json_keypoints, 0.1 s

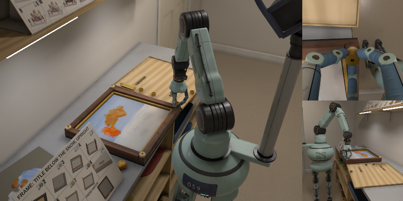R -392 -279 76, -1 2 -100, 54 84 1, 21, tips 0 -18 146, 15 9 146, -17 9 146. Base. Camera 953 181 1110, -74 -34 -59, -43 90 1
{"arm": {"points": [-391.0, -281.1, 195.5, -402.6, -296.0, 75.3, -380.6, -261.8, 75.8], "thumb": [0.0, -18.3, 145.6], "index": [14.7, 8.5, 145.8], "middle": [-17.3, 9.3, 146.1]}, "base": [0.0, 0.0, 0.000]}

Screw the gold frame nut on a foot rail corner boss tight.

{"arm": {"points": [-390.3, -281.3, 196.5, -399.7, -288.9, 76.4, -383.6, -268.9, 76.6], "thumb": [0.0, -10.4, 141.6], "index": [3.6, 7.4, 140.7], "middle": [-6.3, 1.2, 140.1]}, "base": [0.0, -0.1, 0.000]}
